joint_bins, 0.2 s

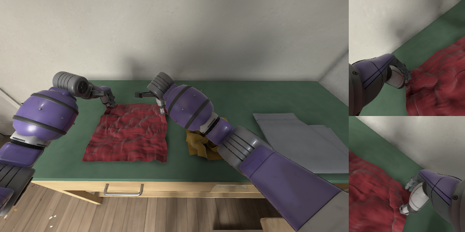R joints 76 0 -53 73 11 -82 50, 608 54 160, -1 0 -100, 100 -1 -1, 53, tips 14 13 124, 21 81 126, 4 81 125, -13 81 122. L joints 61 38 -23 86 37 -71 15, 612 306 167, 0 0 -100, -100 1 0, 0, tips 15 -53 119, 24 -53 124, 5 -58 125, -13 -53 122. Torso joints 433. Base. Head 0 49. Camera 164 0 605, 66 0 -75, 0 -100 0

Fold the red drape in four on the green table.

128 128 128 127 128 128 128 142 128 128 128 128 128 128 128 128 128 128 128 128 128 128 128 128 128 128 128 0 128 128 128 128 128 128 128 128 128 128 128 128 128 128 128 128 128 128
